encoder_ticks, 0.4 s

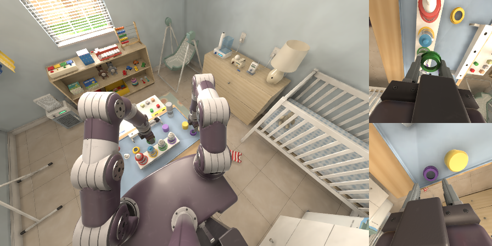R joints 25 46 41 83 -3 10 -106, 380 -339 106, -1 0 -100, 100 -9 -1, 58. L joints -31 53 -3 111 -2 18 130, 398 -12 210, 1 1 -100, 99 13 1, 47. Torso joints 863. Base. Camera 1 -39 944, 45 -26 -85, -50 -87 0
2327,2569,2517,2995,2015,2164,837,58,1698,2646,2018,3315,2031,2256,3522,47,863,0,0,2048

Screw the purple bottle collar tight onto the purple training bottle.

2336,2639,2509,2953,2044,2141,763,58,1610,2669,2016,3268,2040,2277,3839,37,863,0,0,2048
